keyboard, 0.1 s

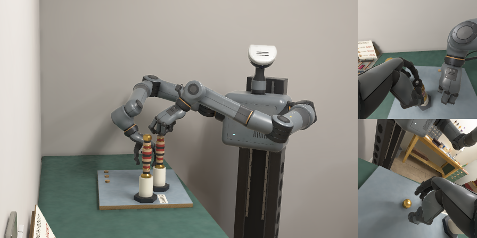R -117 553 1944, 0 100 0, 99 0 -12, 50, tips 17 14 123, 27 81 125, 6 81 124, -13 40 66. L -55 405 1840, -18 90 39, 77 -12 63, 11, tips 17 -26 108, 26 -64 109, 6 -44 66, -13 -42 59. Camera 648, 1 18 98, 100 -4 0

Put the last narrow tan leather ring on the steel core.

R> d3 f4 w1 x6 thumb 0 2 0 index 0 -1 0 L> f1 x4
